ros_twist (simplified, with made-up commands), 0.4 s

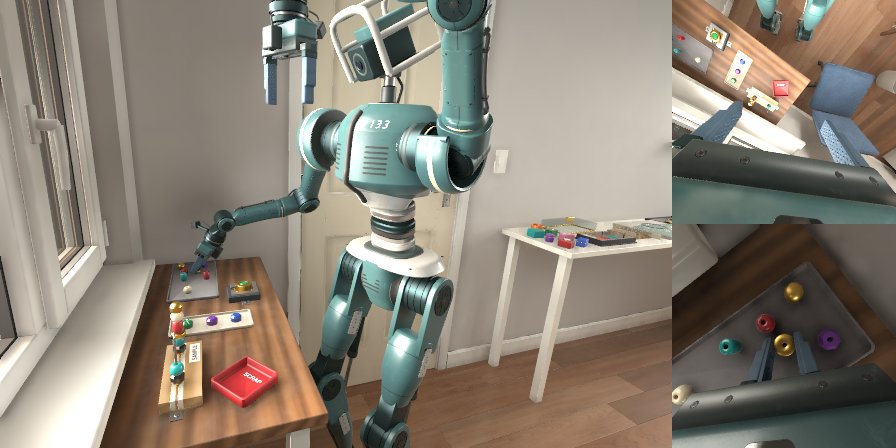R 323 -582 781, 38 -35 -86, -69 -72 -1, 28. L 351 37 1335, 0 0 -100, 0 100 0, 110. Base. Camera 751 637 1287, -64 -72 -26, -75 65 4

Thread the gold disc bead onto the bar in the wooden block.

right_twist: {linear: {x: 0.000, y: 0.001, z: 0.129}, angular: {x: 0.00, y: 0.00, z: 0.00}}
right_gripper: {position: 0.000}
left_twist: {linear: {x: 0.000, y: 0.000, z: 0.000}, angular: {x: 0.00, y: 0.00, z: 0.00}}
left_gripper: {position: 0.110}
cmd_vel: {linear: {x: 0.000, y: 0.000}, angular: {z: 0.000}}
